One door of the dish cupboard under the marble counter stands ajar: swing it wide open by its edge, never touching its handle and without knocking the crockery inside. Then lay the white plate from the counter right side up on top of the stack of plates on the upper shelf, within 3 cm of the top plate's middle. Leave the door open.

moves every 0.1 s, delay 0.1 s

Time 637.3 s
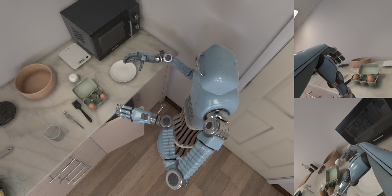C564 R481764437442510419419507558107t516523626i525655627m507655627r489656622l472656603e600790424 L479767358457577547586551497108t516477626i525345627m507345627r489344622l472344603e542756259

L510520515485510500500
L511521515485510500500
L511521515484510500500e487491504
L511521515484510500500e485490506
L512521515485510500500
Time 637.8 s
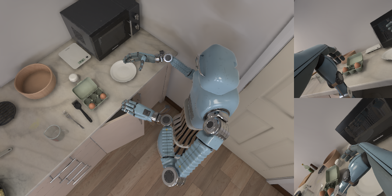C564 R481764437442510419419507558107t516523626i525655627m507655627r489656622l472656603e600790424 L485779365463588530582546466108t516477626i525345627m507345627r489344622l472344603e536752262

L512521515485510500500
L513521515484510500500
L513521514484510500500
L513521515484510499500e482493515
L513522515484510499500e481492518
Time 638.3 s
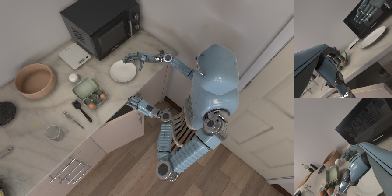C564 R481764437442510419419507558107t516523626i525655627m507655627r489656622l472656603e600790424 L493792372466594509573532439108t516477626i525345627m507345627r489344622l472344603e528750269

L512522513486510500500e485496518
L511523511488508500500e490501516
L508521508492505500500e495504512
L503515503e500505506
L501509500
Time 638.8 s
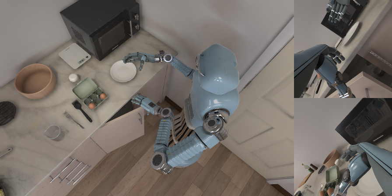C564 R481764437442510419419507558107t516523626i525655627m507655627r489656622l472656603e600790424 L497803377466594495564520426108t516477626i525345627m507345627r489344622l472344603e524751277

hold
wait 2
L500500500
hold
Le512513496
Le523526493
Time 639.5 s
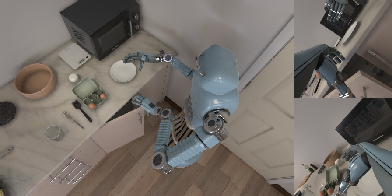C564 R481764437442510419419507558107t516523626i525655627m507655627r489656622l472656603e600790424 L497804377466594496564520426108t516477626i525345627m507345627r489344622l472344603e524752277

Le528530493
Le529530496
Le530529499
Rt500501500i500499500m500499500r500499500l500499501 Le531528502
Rt500508502i500488500m500488500r500488500l501493503 L501505500e526521503
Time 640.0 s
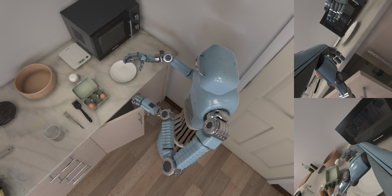C564 R481764437442510419419507558107t516523626i525655627m507655627r489656622l472656603e600790424 L497804377466594495564519426108t516477626i525345627m507345627r489344622l472344603e539766274

Rt500510502l500491503 L501513500e517513502
Rt500511500i500488500m500488500r500488500l500490501 L501522500e513510502
Rt500511500i500488500m500488500r500488500l500489500 L501530501
Rt500511499i500488500m500488500r500488500l500489500 L502534501
Rt500507500i500488500m500488500r500488500l500489500 L503535501
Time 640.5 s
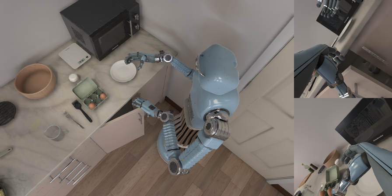C564 R481764437442510419419507558080t516538629i525635627m506635627r489636622l473638607e600790424 L498817377466594495564520426108t516477626i525345627m507345627r489344622l472344603e551776276

Rt500505499i500488500m500488500r500488500l500489499 L504529496
Rt500504499i500488500m500488500r500488500l500489499 L507521489
R499501501502500499500t500508500i500488500m500488500r500488500l500489500 L509512484500501500500
R496502504504501497500t500511500i500495500m500495500r500495500l500495500e498498510 L510504481499501500500
R491505507508502494500t500511500i500496500m500496500r500496500l500496500e492497515 L512500475499501499500
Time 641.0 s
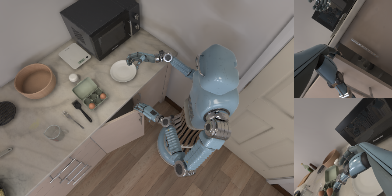C564 R480765438442514420420507559053t516548628i525618627m506618627r489619622l473622606e600790426 L501827371466594495563520425108t516477626i525345627m507345627r489344622l472343602e558778272

R488508510512503491500t500511499l500498500 L515499470499502499500
R486509512514503489500t500501500i500499500m500499500 L516500463498503500500e513479466
R485509512514504488500t500503500i500496500m500497500 L517500455498504500500l500501501
R485508512515504488500t500505500i500499500m500499500 L516499450498505499500
R485508512515504488500t500507500i500497500m500498500 L514499448498505499500l500502502
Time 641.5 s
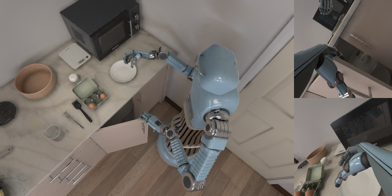C564 R473771444443541429424508565043t516556628i525615627m506616627r489617622l473620606e592789433 L509826352466594495559517421108t516477626i525345627m507345627r489344622l472343602e565769257

R485508512515504489500t500513499i499494499m500497499 L511499447497505499500
R485509511515503489500t500501500i500500499m500500499 L508499447497505499500
R485509511515503488500t500499499i500503500m500502500 L505499447498504499500
R485508511515504488500 L502500446498504499500
R485509510515504489500 L498500445497505499500
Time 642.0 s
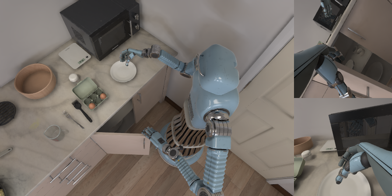C564 R465778453453573450431505572037t516562627i525615627m506616627r489617622l473620606e576785441 L513825320466594494550513415108t516477626i525345627m507345627r489344622l472345604e581746238

R485509510514504489500 L495499446497505500500
R485509510514503489500t500499500 L492499446497504500500
R485510510515503489500 L489500446497504499500l500499500e516493498
R484510511515504488500 L486499447497504499500e507496499
R484510510515504488500 L484499448498504499500
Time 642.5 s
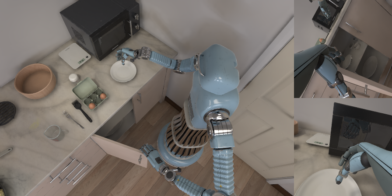C564 R457784460469592476437499577037t516562627i525616627m506616627r489617622l473620606e562780445 L508825291467594493542508409108t516477626i525345627m507345627r489344622l472345604e591740236

R484511510515503489500 L481499451498504500500
R483512511514503489500 L479499455497503500500
R484511511513503490500 L480499462497503499500
R485510509512503491500 L483499469498503499500
R489508507509502493500 L487499477
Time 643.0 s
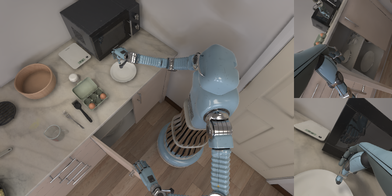C564 R449791467489599502441492580037t516562627i525616627m506617627r489617622l473620606e548774445 L498824268467594492534505406108t516477626i525345627m507345627r489344622l472345604e583741236

R494505505506501495500 L491500485499501500500
R497502503503501498500 L496500493
hold
R500500499500500500500 L500499500
hold
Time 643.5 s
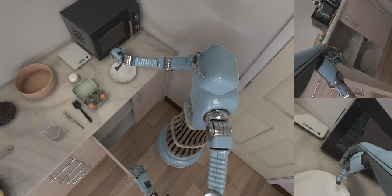C564 R447792469494599508442490580037t516562627i525616627m506617627r489617622l473620606e545773444 L495824264467594492533504406108t516477626i525345627m507345627r489344622l472345604e581742237

L500500500
R500505501499500499500 L504496500
R500512501496500498500 L509490501
R501518500494500496500 L517481499501498500500
R502521500494501495500 L523472497504494500500
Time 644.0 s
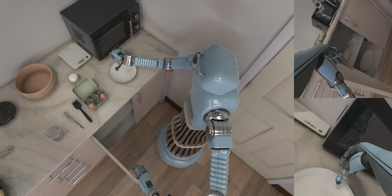C564 R447797469497600503441496581037t516562627i525616627m506617627r489617622l473620606e545773443 L499820264467594492535504406108t516477626i525345627m507345627r489344622l472345604e585737235

R504517496495501496500 L522473493507490499500
R507508491 L514481489510487499500
R512502485 L508488488511485499500
R515500480 L507490487511484499500
R518500476m500499500e512508497 L507490487512484499500
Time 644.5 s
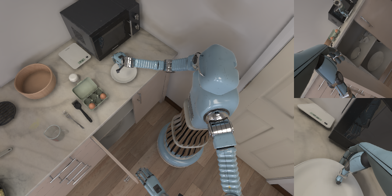C564 R451802463501600499442502581037t516562627i525617627m506617627r489617622l473620606e546775441 L506810259470595499554517418108t516477626i525345627m507345627r489344622l472345604e596729233

R520499474 L506491487511484499500
R520500474 L505491487511484499500
R520500473 L506491487511485499500
R520500473 L506492488510486499500
R520500474m500499500 L505492489509487499500
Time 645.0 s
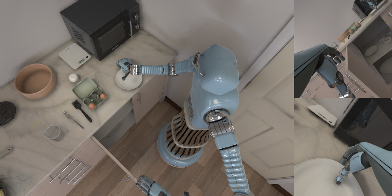C564 R463802447500600499442501581037t516562627i525617627m506617627r489617622l473620606e554782437 L510804252471595512578531445108t516477626i525345627m507345627r489344622l472345604e608729235

R519499474 L504493492507490500500
R519500475 L503496495504493500500
R515500479 L502499497502497500500
R510500486
R504497495m500499500 L500500500500500500500
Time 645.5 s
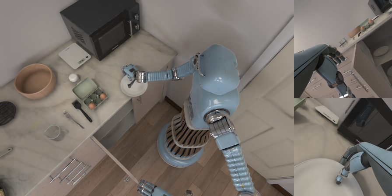C564 R471802435500600499442501581037t516562627i525617627m506617627r489617622l473620606e558785432 L511802249469594516583534457108t516477626i525345627m507345627r489344622l472345604e612729236

R498493503
R497493505i501499500
R498497503
Ri500500501
Ri499500500m500501500
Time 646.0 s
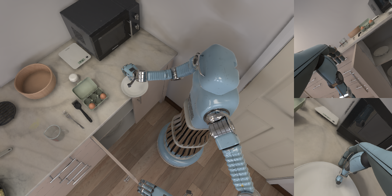C564 R471800436501600499442502581037t516562627i525616628m506616627r489617622l473620606e557785432 L511802249469594516583534457108t516477626i525345627m507345627r489344622l472345604e612729236

hold
R502497499502500501500
R504493496504500503500
R510490488508499506500
R518489478512499509500e517509491
R526491470514499511500e528516476
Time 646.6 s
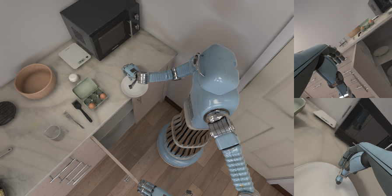C564 R473797434496600506442493581037t516562627i524616627m506617627r489617622l473620606e559785432 L511802249470594516583534457108t516477626i525345627m507345627r489344622l472345604e612729236

R532495464514499511500e539519463
R534498461514499511500e541515466
R535499461515499511500e534508479
R535500461515499511500e526504488
R534500462514499511500t500501500i500499500m500499500r500499500l500499500
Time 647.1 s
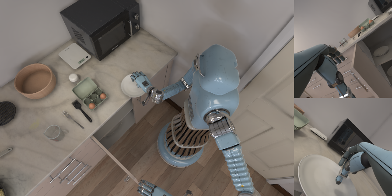C564 R490793414473590535446456572037t516562627i524616627m506617627r489617622l473620606e579793417 L511802249469594516583534457108t516477626i525345627m507345627r489344622l472345604e612729236

R529508467514499511500t500502500r500498500l500498500
R521520476514499511500t500505500i500497500m500498500
R512526487515500511500t500502500i500499500m500499500
R505526496515500511500t500504500i500497500m500498500r500495500l500494500
R499520502514500511500t500504501i500495500m500495500l500495500
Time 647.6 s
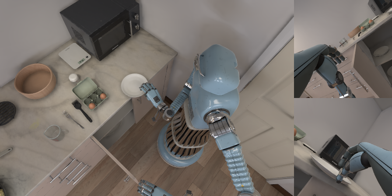C564 R500800402456568558458427554032t516566627i524614627m506615627r489615622l473618606e584793414 L511802249469594516583534457108t516477626i525345627m507345627r489344622l472345604e612729236

R495513507513500511500t500507499r500495500l500495500e496501497
R493509510514500511500i500495500m500495500r500495500l500495500e493500497
R493509510514500511500i500495500m500495500r500495500
R493508510513500510500t500502501i501500500m500499500
R494507509511500509500t500505500i500497499m500498499r500496500l500497500
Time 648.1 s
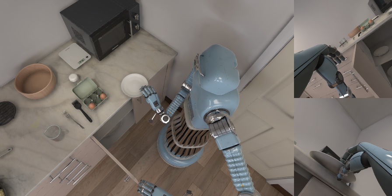C564 R497805407444539573477408531018t516572626i524607627m506608628r489607622l473610606e577793413 L511802249469594516583534457108t516477626i525345627m507345627r489344622l472345604e612729236

R495505507508500506500t500501500i500495500m500495500r500495500l500495500e490500495
R497503505505500504500i500495500m500495500r500495500l500495500e495500495
R499502503503500502500t500498499i500496500m500495500r500495500l500495500
Rt500501500i500495500m500495500r500495500l500501500
Rt500505500i500495500m500495500r500499500l500501500
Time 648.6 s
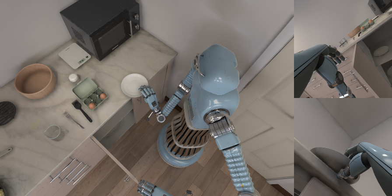C564 R495807410441524577486403519010t516575626i525602627m506603627r489601623l472605606e573793411 L511802249469594516583534457108t516477626i525345627m507345627r489344622l472345604e612729236

Ri500495500m500495500r500501500
Rt500503500i500501500m500495500
Rt500499500i500501500m500501500
Rt500503499i500498500m500499500r500499499
Rt501510496i499493498m500497498r500498499l500499500
